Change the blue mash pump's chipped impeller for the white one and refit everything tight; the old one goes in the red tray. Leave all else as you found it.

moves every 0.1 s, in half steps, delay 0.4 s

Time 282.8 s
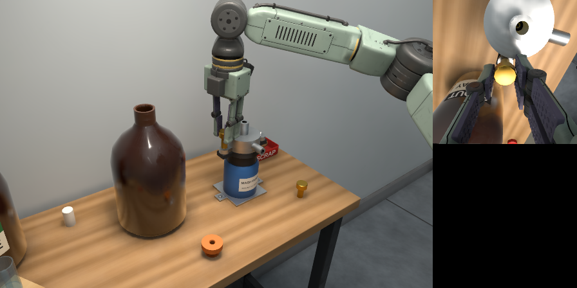C531 R507596434500600501578500437026e594554419

R500500500500612500500e503494497
R500500500501612502500
R500500500501612502500
R500500500501614502500e503500501
R500500500500612500500
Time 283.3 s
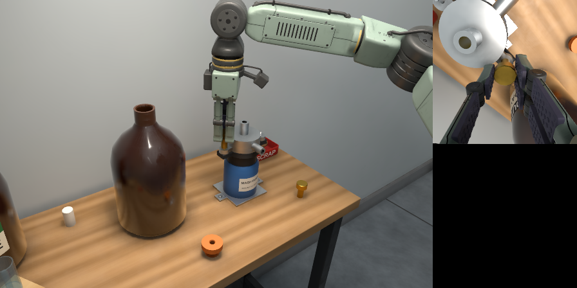C531 R507596434500600500475500403026e594548417

R500500500501612502500
R500500500501612502500e501504502
R500500500501612502500
R500500500501612502500e503504501
R500500500501612502500
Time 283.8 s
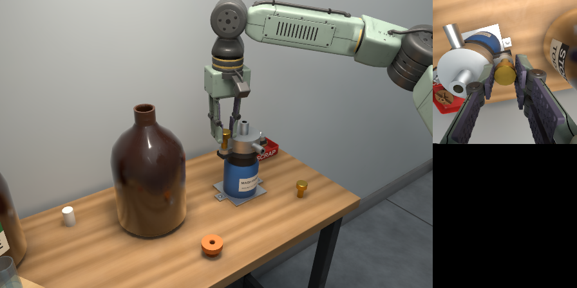C531 R507596434500600500404500473026e594547416

R500502500501612502500
R500502500501612502500
R500502500501608502500
R500502500501576502500
R500502500501542502500
